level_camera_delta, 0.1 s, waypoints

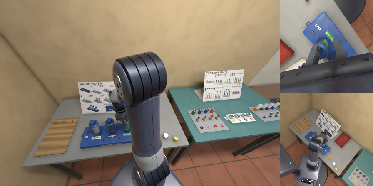R -85 587 374, 16 99 -5, -29 -1 -96, 38. Base. Camera 790, 0 67 74, 100 0 0

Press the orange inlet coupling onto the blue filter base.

R552514493499505495500 B500499500
